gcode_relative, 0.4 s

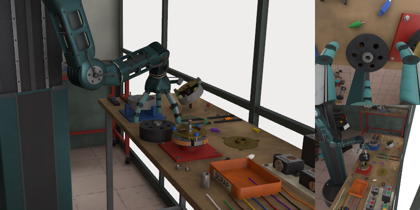R 50 405 78, 0 1 -100, 69 -72 0, 148, tips 0 -85 153, 73 42 153, -73 42 153. Base. Camera 1032 -524 480, -70 66 -26, 68 73 2

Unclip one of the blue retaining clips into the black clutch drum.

G91 G1 X0.0 Y-0.2 Z13.9
M100 (thumb) 0.0 2.9 -0.1
M100 (index) -2.0 -0.8 -0.1
M100 (middle) 3.3 -1.0 -0.1
